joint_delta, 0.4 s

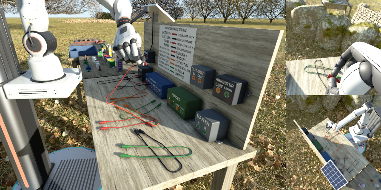R joints 3 0 125 143 -63 -20, 550 -179 302, 41 -10 -91, -24 -97 0, 0, tips 25 52 155, 26 77 157, 9 64 88, -14 61 79, -31 60 72. Torso joints 591. Base. Camera 497 -906 495, 7 91 -42, 100 -7 0

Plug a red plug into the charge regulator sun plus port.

R557631416428579497500t504525485i505477484m500500500r500500500l500500499 B500500500
